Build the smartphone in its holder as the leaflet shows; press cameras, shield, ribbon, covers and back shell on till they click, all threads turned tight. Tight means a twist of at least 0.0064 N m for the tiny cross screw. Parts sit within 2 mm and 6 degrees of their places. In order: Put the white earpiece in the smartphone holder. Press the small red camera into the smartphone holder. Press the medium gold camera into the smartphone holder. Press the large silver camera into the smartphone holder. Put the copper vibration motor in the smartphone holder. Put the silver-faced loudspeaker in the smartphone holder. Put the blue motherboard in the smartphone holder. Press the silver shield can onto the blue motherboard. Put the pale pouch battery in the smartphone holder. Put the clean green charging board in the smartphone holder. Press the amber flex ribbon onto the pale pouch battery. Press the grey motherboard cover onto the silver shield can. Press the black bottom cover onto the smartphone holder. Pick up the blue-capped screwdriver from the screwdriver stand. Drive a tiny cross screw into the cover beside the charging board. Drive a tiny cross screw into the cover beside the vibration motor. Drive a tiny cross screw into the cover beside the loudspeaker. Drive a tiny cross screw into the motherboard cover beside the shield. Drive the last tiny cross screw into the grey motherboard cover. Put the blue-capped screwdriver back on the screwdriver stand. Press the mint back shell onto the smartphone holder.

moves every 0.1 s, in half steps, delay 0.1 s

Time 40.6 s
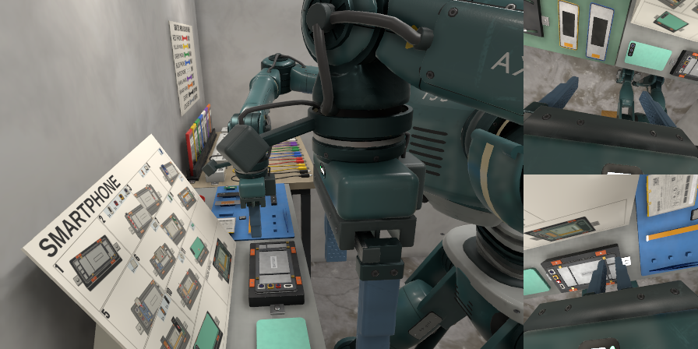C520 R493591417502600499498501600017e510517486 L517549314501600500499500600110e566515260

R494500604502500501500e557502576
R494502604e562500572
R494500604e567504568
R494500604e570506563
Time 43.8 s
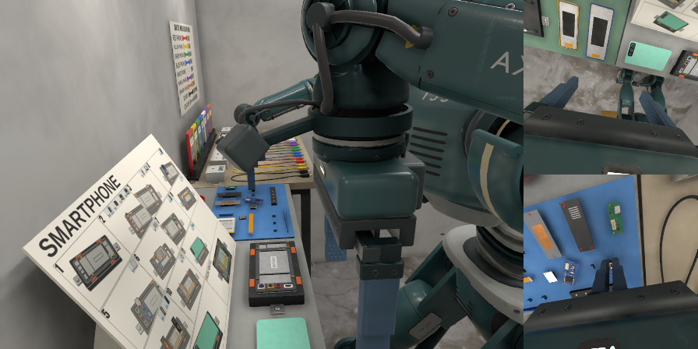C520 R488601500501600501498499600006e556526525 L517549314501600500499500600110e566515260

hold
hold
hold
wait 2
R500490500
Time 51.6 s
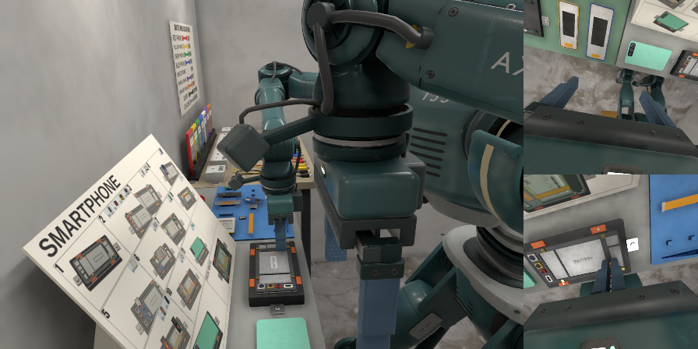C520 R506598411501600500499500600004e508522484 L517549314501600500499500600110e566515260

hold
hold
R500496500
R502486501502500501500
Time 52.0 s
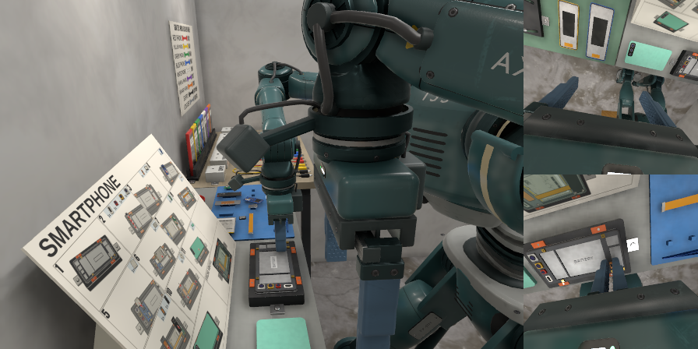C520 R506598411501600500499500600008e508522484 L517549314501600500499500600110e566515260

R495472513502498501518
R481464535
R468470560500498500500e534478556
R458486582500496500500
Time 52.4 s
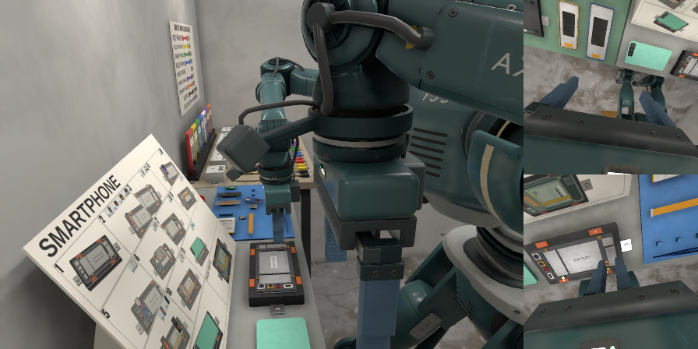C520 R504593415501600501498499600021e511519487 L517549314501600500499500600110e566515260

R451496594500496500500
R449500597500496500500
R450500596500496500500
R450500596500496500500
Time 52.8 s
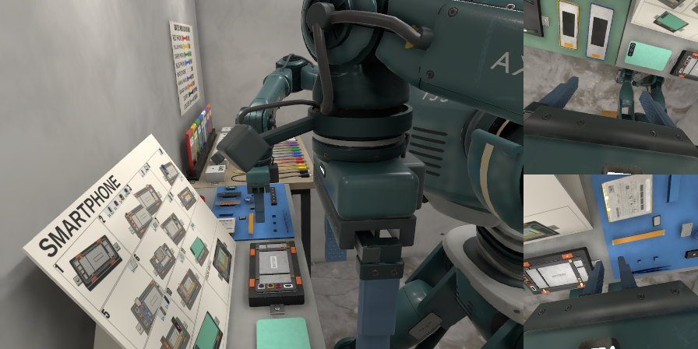C520 R494591435501600500495500600026e521519503 L517549314501600500499500600110e566515260

R455510587
R464524572502498501500e524508522
R474534547502496501500
R488532521
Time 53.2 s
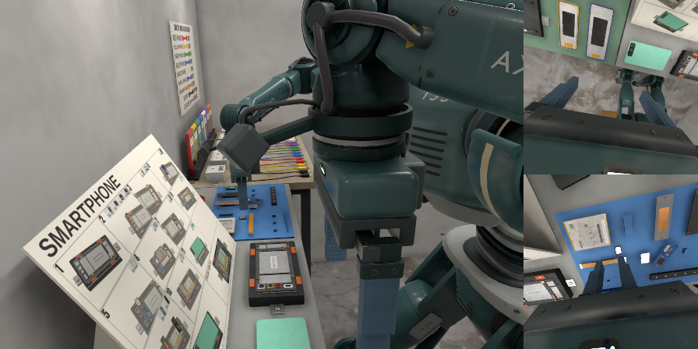C520 R485593452501600500493500600026e530521511 L517549314501600500499500600110e566515260

R498522503500500500500
R500510500
hold
hold
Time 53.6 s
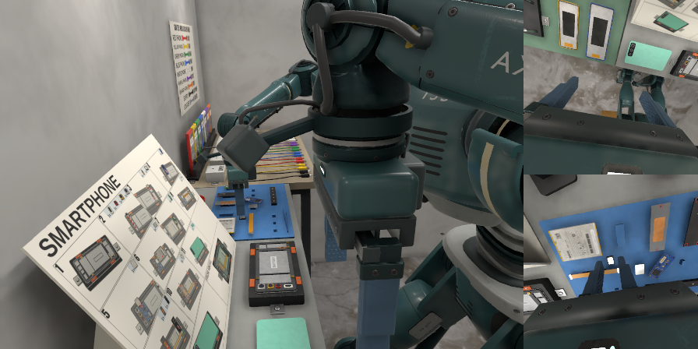C520 R482598457501600500492500600026e530523511 L517549314501600500499500600110e566514260

hold
R499512497
R499526497502500501500
R500526500
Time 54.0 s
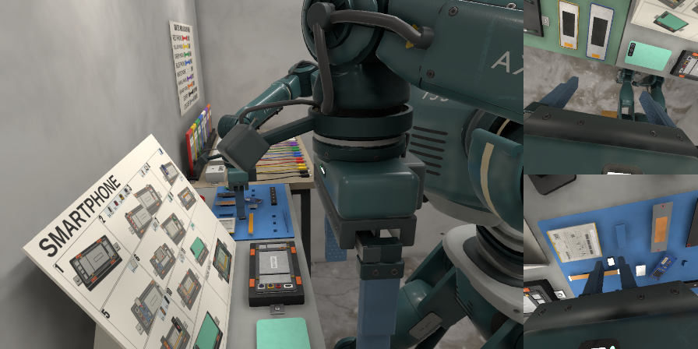C520 R482600456501600500492500600026e530523511 L517549314501600500499500600110e566514260

R500516500
hold
R500502500
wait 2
R500498500
R500496500500500500494
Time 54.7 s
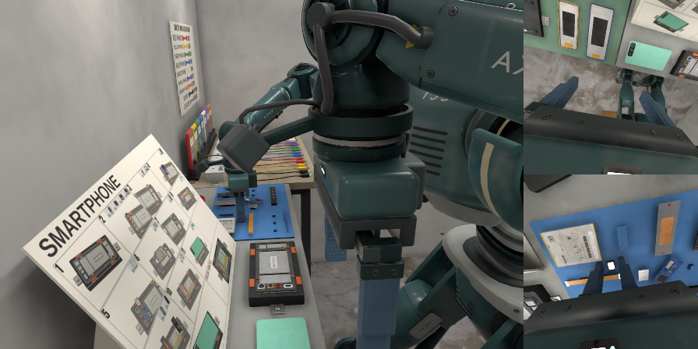C520 R482603456500600501492499600026e529525510 L517549314501600500499500600110e566514260

hold
hold
R500500500500500500494
hold
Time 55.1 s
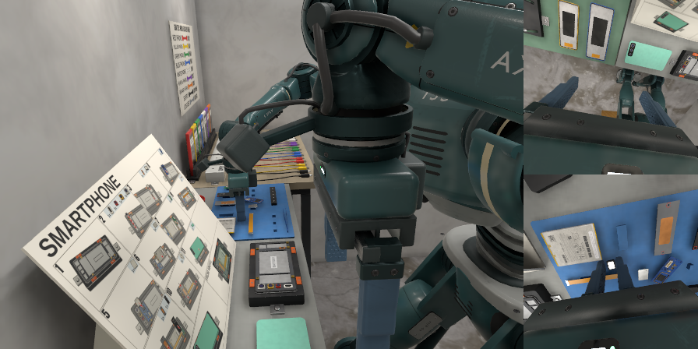C520 R482603456500600501492499600020e529524510 L517549314501600500499500600110e566514260

R500500500500500500495
hold
hold
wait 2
R500490500
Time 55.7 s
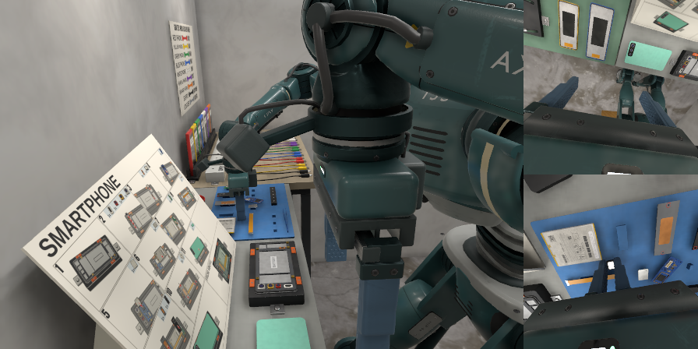C520 R482603456500600501492499600013e529524510 L517549314501600500499500600110e566514260

R501476498500502500500
R504454493500510500500
R507442481500522500500
R514456457500548500500e484476484
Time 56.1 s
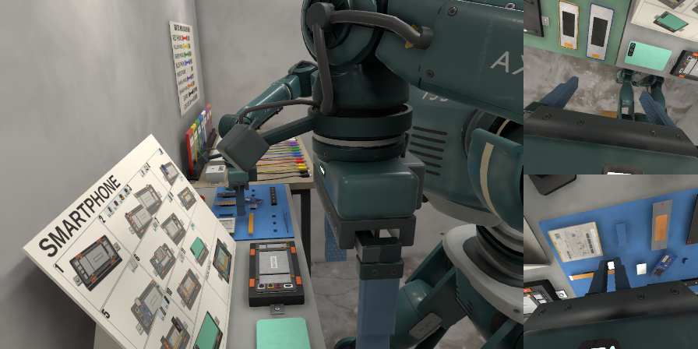C520 R483599456500600501493499600013e530523511 L517549314501600500499500600110e566514260

R522480436500572500500e469480470
R524494426500582500500
R525498424500586500500
R526502425500588500500
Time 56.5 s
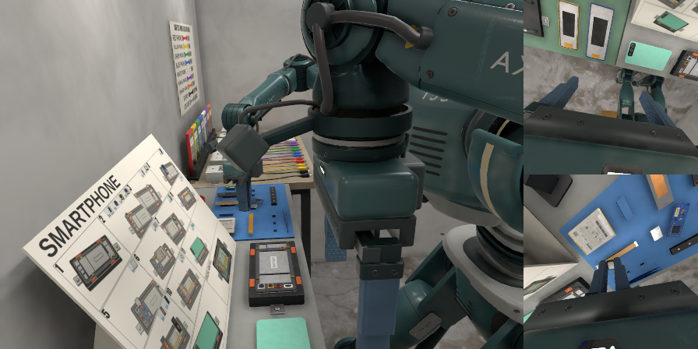C520 R487591443500600501542499591013e524519506 L517549314501600500499500600110e566514260

R525500424499588502500
R525500424499588502500e463490452
R524502428499584502500e465488446
R521510433499576502500e466496447
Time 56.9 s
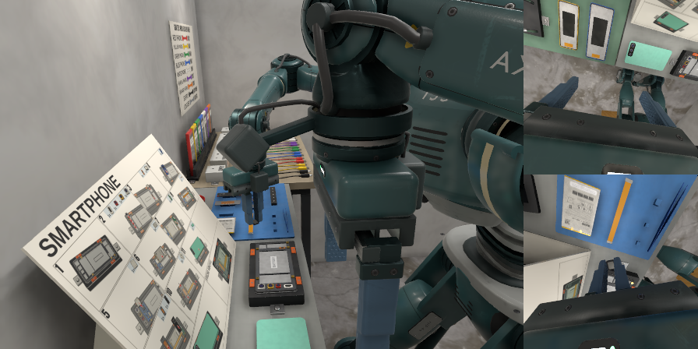C520 R492591426501600501589499546013e515517495 L517549314501600500499500600110e566515260

R517518445497564501500e473506456
R509522470498536499500
R503524490500512500500
R500514500
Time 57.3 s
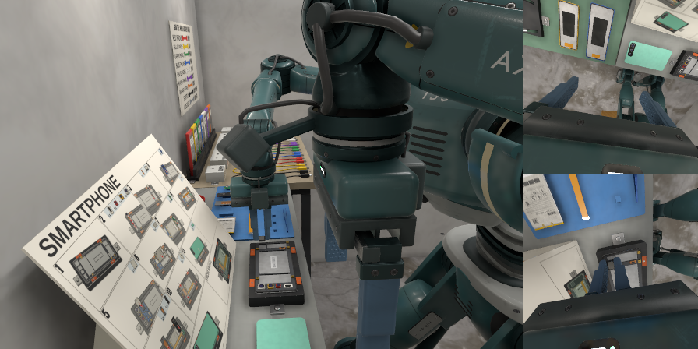C520 R496594415501600501600499502013e510518485 L517549314501600500499500600110e566514260

R502504501
hold
hold
R499502502496500500500
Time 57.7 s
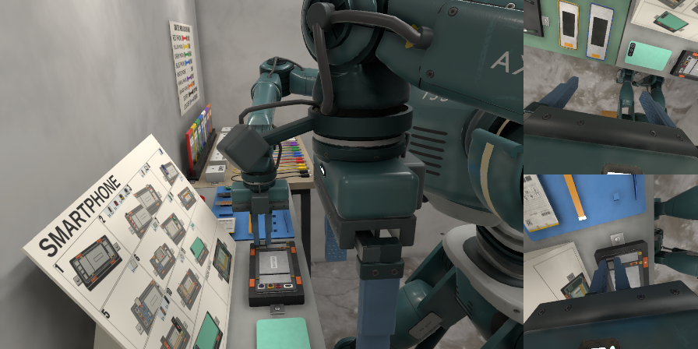C520 R496596414500600501600500502013e509519485 L517549314501600500499500600110e566514260

R497506501494500499500
R497508501494500499500
R500506500
R501504498
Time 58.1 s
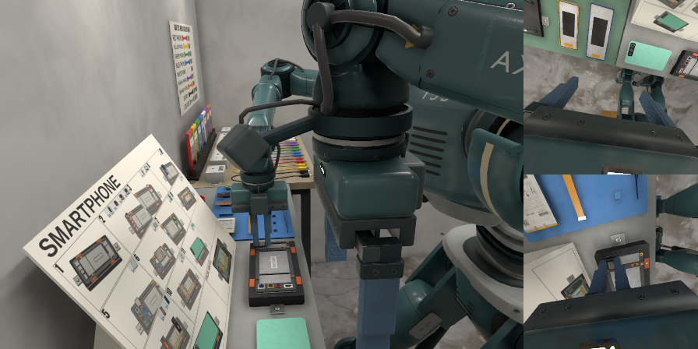C520 R496597415501600497600499502013e510520487 L517549314501600500499500600110e566514260

R500504500
hold
R500502500
hold
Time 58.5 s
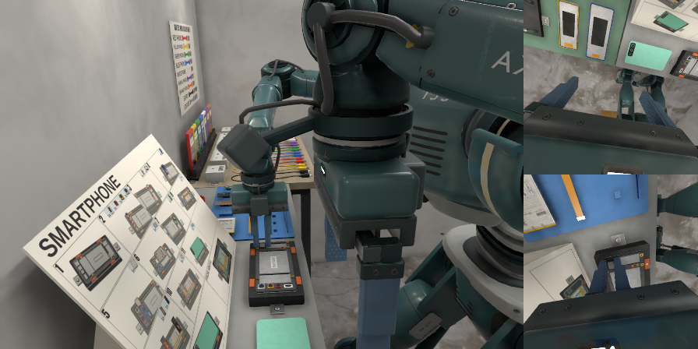C520 R496598415501600497600499502013e510521487 L517549314501600500499500600110e566514260

hold
R500500500500500500510
R500500500500500500505
hold
hold
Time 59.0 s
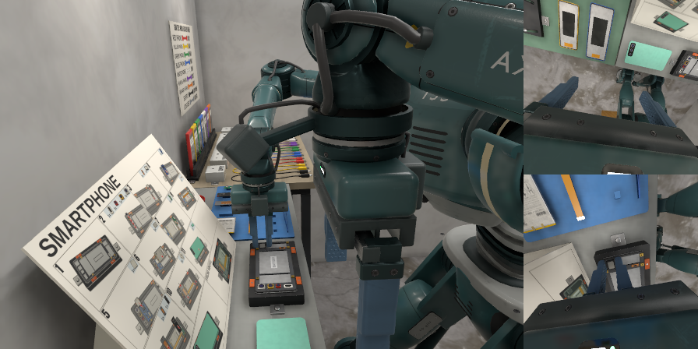C520 R496598415501600497600499502018e510521487 L517549314501600500499500600110e566514260

R500494500
R500484500502498501500
R499474506502510501540
R499468518500530500540
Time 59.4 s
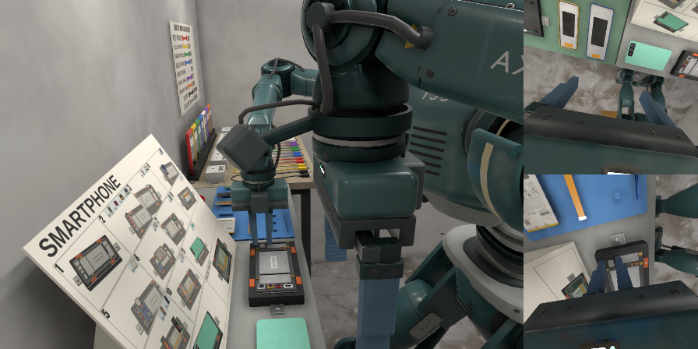C520 R496596415501600497600499502018e510520487 L517549314501600500499500600110e566514260

R497474533501554498540
R496486546501572498539
R495496551500582500500e528494538
R494500552502584501500e530492539
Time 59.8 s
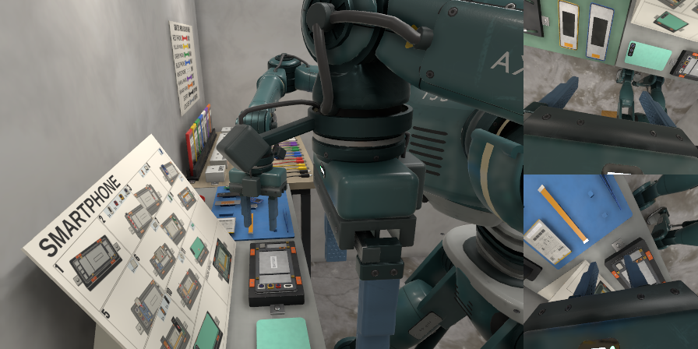C520 R495591423500600498590499457051e514517494 L517549314501600500499500600110e566514260

R494500552502586501500e530496536
R495500551501586498500e529500534
R494500552501586498500e531502535
R494500552500586500500e533502534
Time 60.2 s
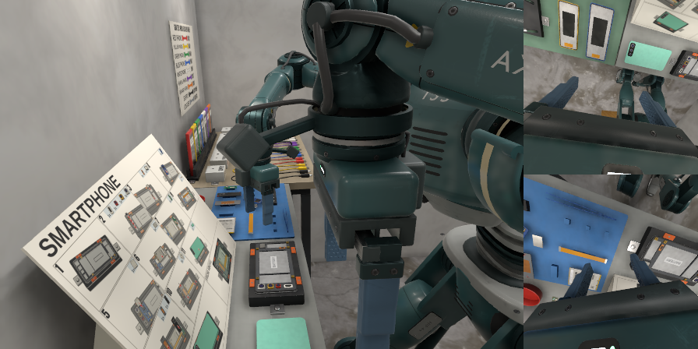C520 R494591435500600499545499411068e521516502 L517549314501600500499500600110e566515260

R495500551500584500500
R495500551501584498500
R494500552501586498500
R494500552500586500500
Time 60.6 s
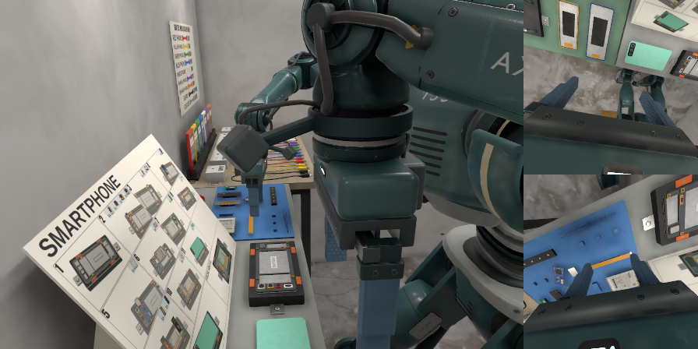C520 R493591446500600500481500402068e529517509 L517549314501600500499500600110e566515260

R494500552500586500500e534502525
R495500551501584498500e530502520
R495500551501584498500e532506521
R494500552501586498500e533506522
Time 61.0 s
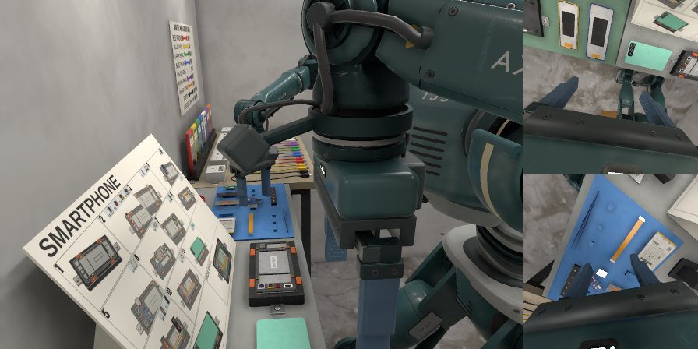C520 R492591458500600500425500434068e536519515 L517549314501600500499500600110e566515260

R494500552500586500500e533506520
R495500551500586500500e530504516
R495500551500584500500
R494500552500584500500
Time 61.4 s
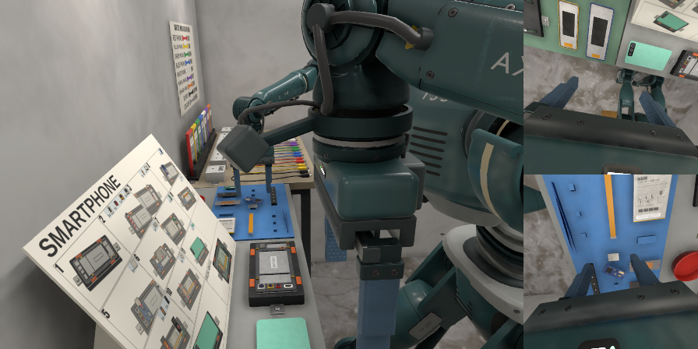C520 R490591469501600500400501494068e544520519 L517549314501600500499500600110e566515260

R495508548500578500500
R495520539500566500500
R498528527500546500500
R499528513501520498500
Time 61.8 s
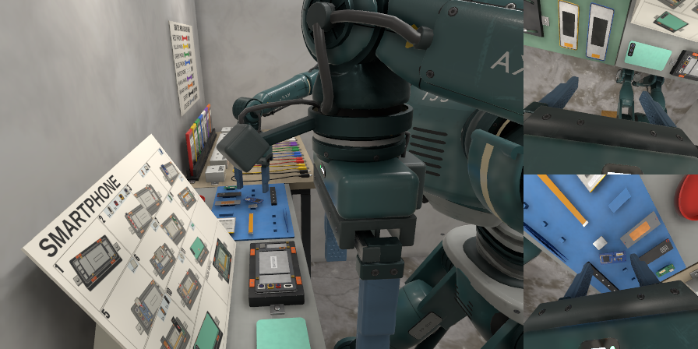C520 R490594479500600500412501547068e549523522 L517549314501600500499500600110e566515260

R499520502500504500500
R498508499
hold
hold
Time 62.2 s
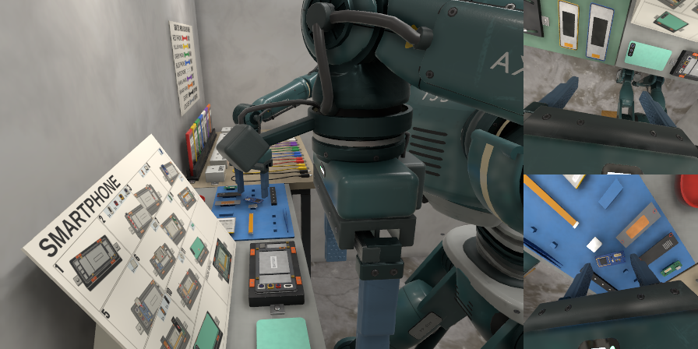C520 R489597480501600500414501552068e549524522 L517549314501600500499500600110e566515260

R500512500502500501500
R500522500
R500520500503500499500
R500512500
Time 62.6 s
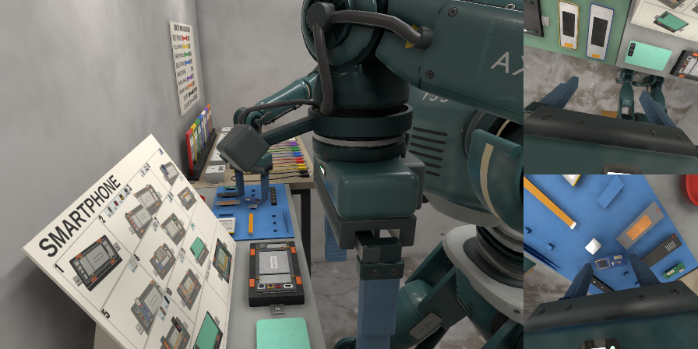C520 R489600480500600500414500552068e549524522 L517549314501600500499500600110e566515260

hold
R502502501
R500500500499500502494
R500500500
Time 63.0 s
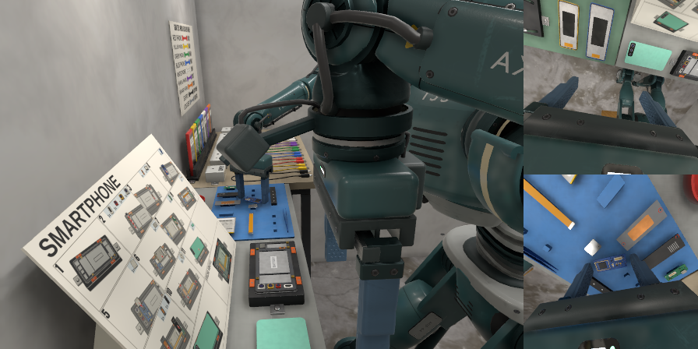C520 R490601480500600501414500552068e548525522 L517549314501600500499500600110e566515260

hold
R500500500500500500494
hold
R500500500500500500494
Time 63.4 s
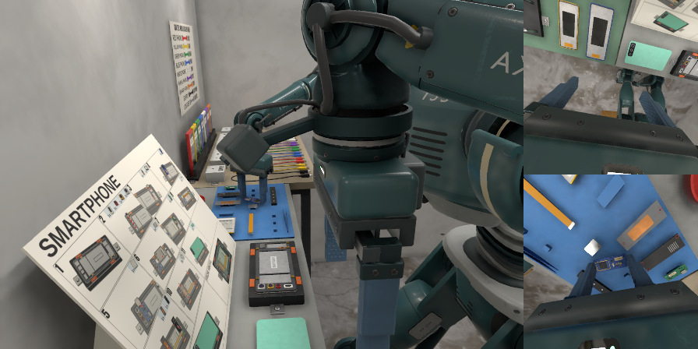C520 R490601480500600501414499552056e548525522 L517549314501600500499500600110e566515260

hold
hold
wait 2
R500490500
R500480500501496498500
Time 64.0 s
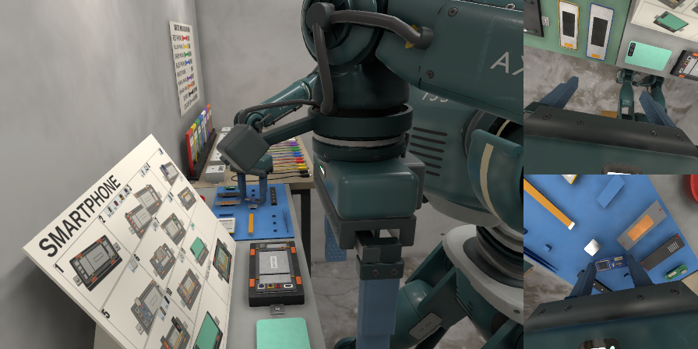C520 R490601480500600501414500552055e548525522 L517549314501600500499500600110e566515260

R498474496501476498500e498488499
R493474491500454500500e493488496
R488482488500436500500e488486493
R487492487501422498500e482492491
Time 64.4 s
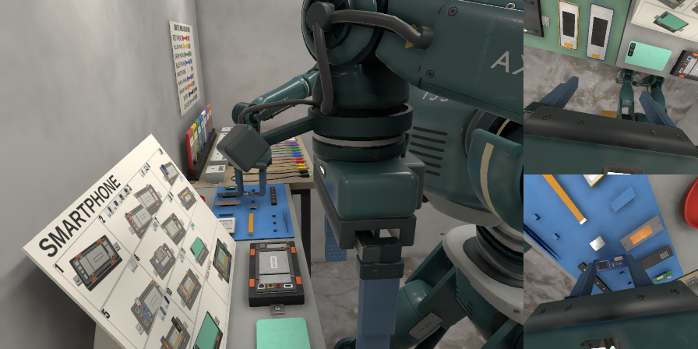C520 R488596479500600501404500529055e548523522 L517549314501600500499500600110e566514260

R485496486501418498500e478494489
R488500486500416500500
R486498485500416500500
R486498485500416500500
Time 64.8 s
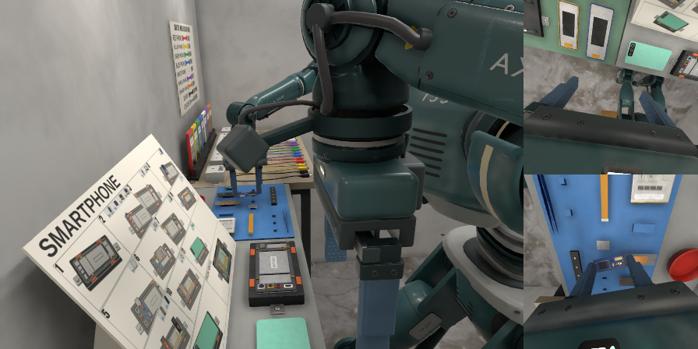C520 R485595476500600501406501467055e544521520 L517549314501600500499500600110e566515260

R486500485498416499500
R487502487498416499500
R487500487500414500500e481494489
R486500485500414500500
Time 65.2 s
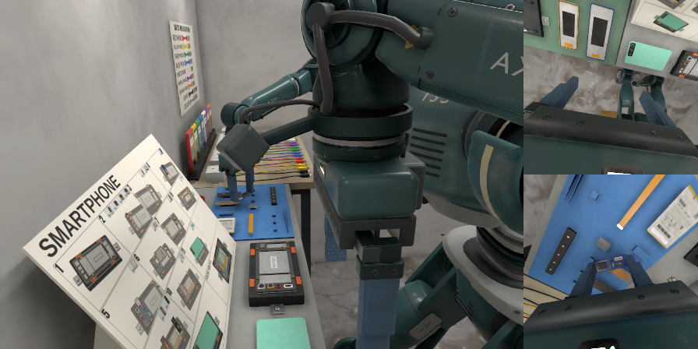C520 R483595473501600501439501421055e540521518 L517549314501600500499500600110e566515260

R486500485500414500500
R488500486500416500500
R487498487500416500500
R485500486500414500500e482494487
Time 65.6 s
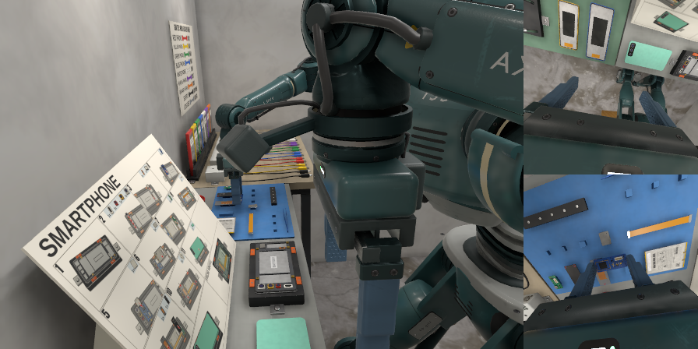C520 R480595470500600501499501400055e536521515 L517549314501600500499500600110e566515260

R486500485500414500500
R486498485500416500500
R487500487501416498500
R487502487501414498500
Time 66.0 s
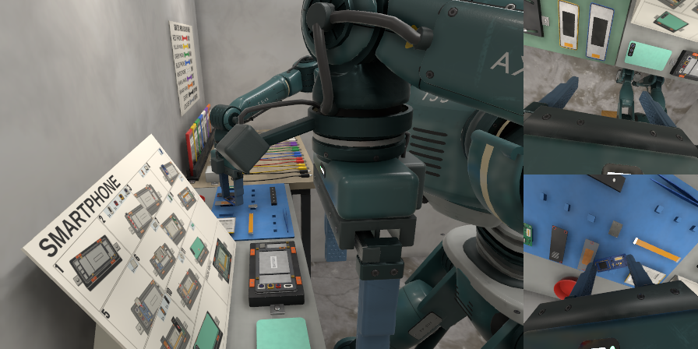C520 R476595466500600501567501425055e533520513 L517549314501600500499500600110e566515260

R486504485500414500500
R486504485500416500500e486500489
R488510488500426500500e483496485
R492518490500440500500
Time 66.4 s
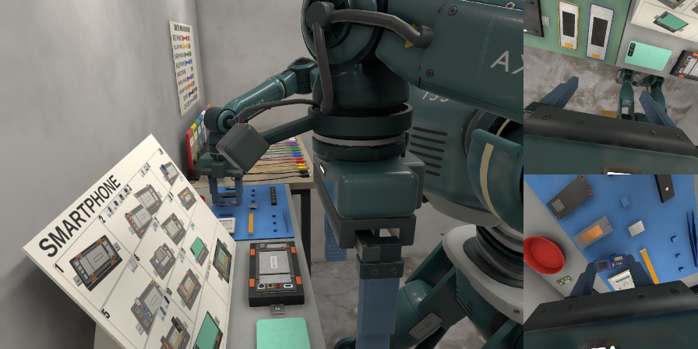C520 R473596463500600501598500480055e529521510 L517549314501600500499500600110e566515260

R494522494500466500500
R497522498500488500500
R500518500
R500508500
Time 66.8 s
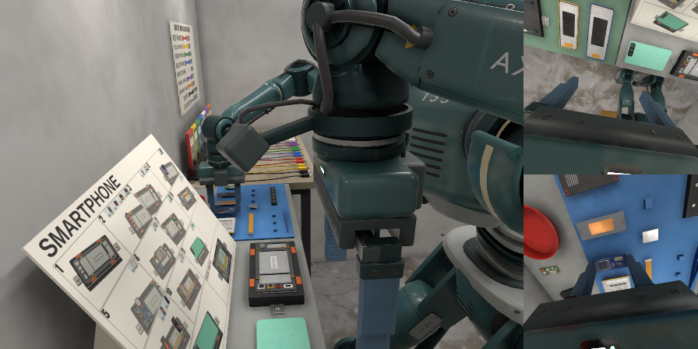C520 R472600462500600501600500502055e527522508 L517549314501600500499500600110e566515260

hold
R500502500
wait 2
R500500500500500500510
R500500500500500500508
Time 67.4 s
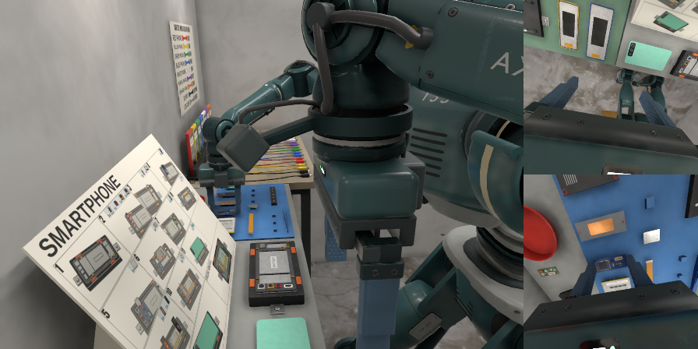C520 R472601462500600501600500502055e527523508 L517549314501600500499500600110e566515260

hold
hold
R499500502
R500500507498500499500
R500500512
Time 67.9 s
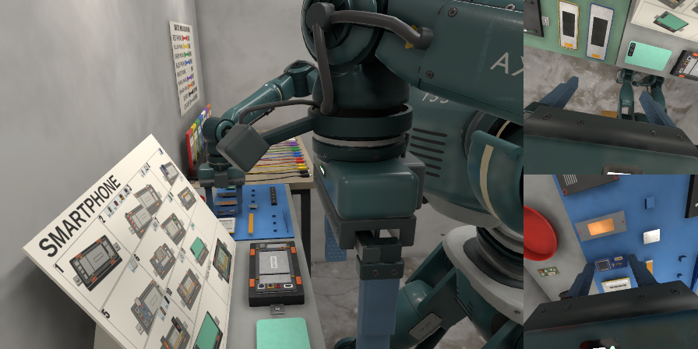C520 R472601462500600501600500502063e527523508 L517549314501600500499500600110e566515260

R501500514
R501500514498500499500
R499500509
hold
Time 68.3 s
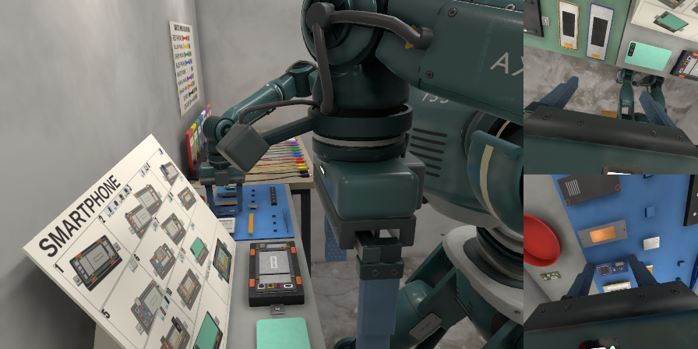C520 R472601465501600500600499502063e528523510 L517549314501600500499500600110e566515260

hold
R500502500500500500494
hold
R500500500
R500500500500500500494
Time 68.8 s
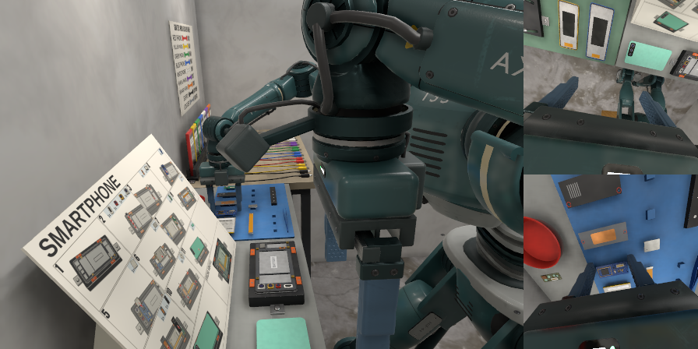C520 R472602465501600500600499502057e528523510 L517549314501600500499500600110e566515260

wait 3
R500500500500500500494
hold
hold
R500488500
R501474498
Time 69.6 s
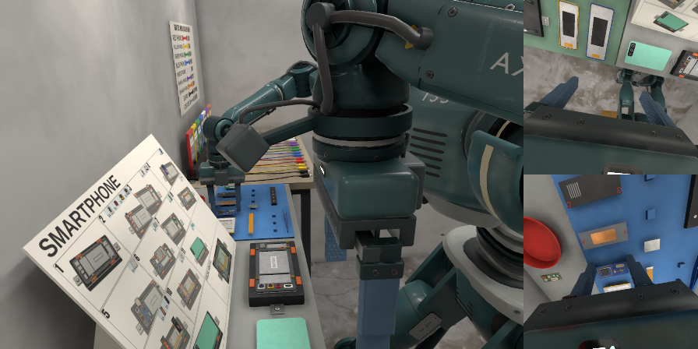C520 R472602465501600500600499502055e528523510 L517549314501600500499500600110e566515260

R507456488
R516448473
R530464446
R542486418501500498500
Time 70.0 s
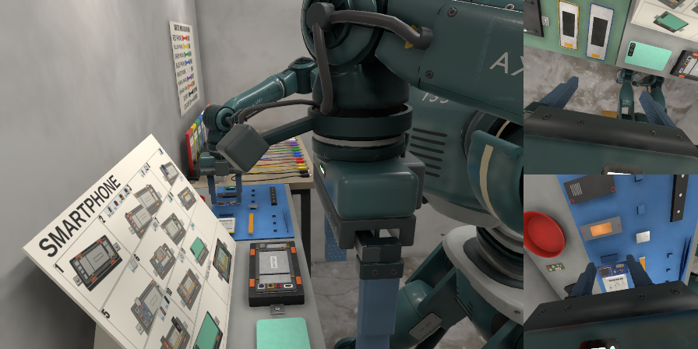C520 R474593462501600500600499502055e529520510 L517549314501600500499500600110e566515260

R547498409e467488469
R547500409e467484466
R547502407
R545502406500500500500
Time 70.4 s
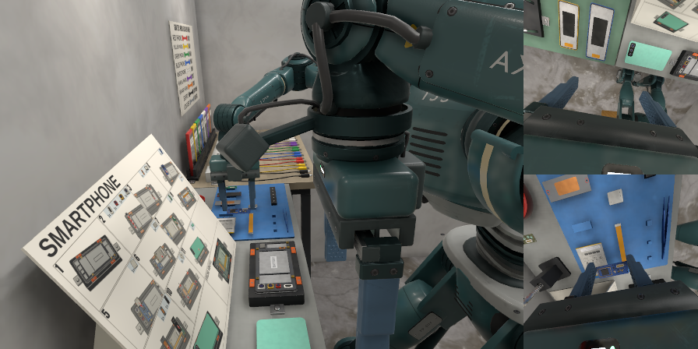C520 R484591443501600500600499502055e523517504 L517549314501600500499500600110e566515260

R540500405
R537500403
R534502401
R532500400e457494416
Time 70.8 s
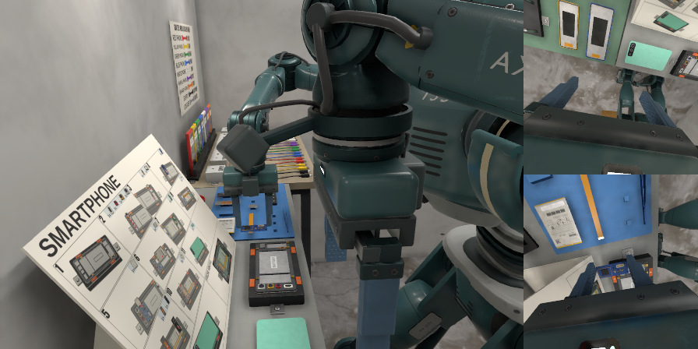C520 R493591422501600501600499502055e513516491 L517549314501600500499500600110e566515260

R529500401e462492412
R525502403
R523510411
R518518427
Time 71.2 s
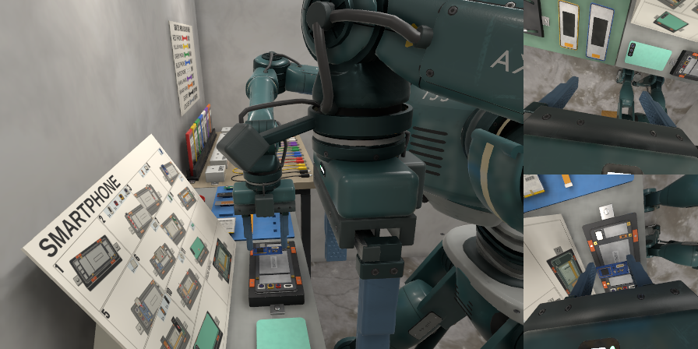C520 R499592400502600501600498502055e504515472 L517549314501600500499500600110e566514260

R510522460
R503522488
R499516502
hold
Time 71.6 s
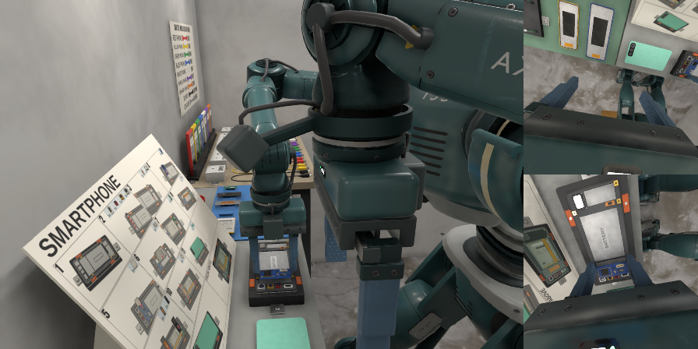C520 R502596389502600500600498502055e502519462 L517549314501600500499500600110e566514260

R500500500
hold
hold
R500500500493500500500
R500502500488500500500
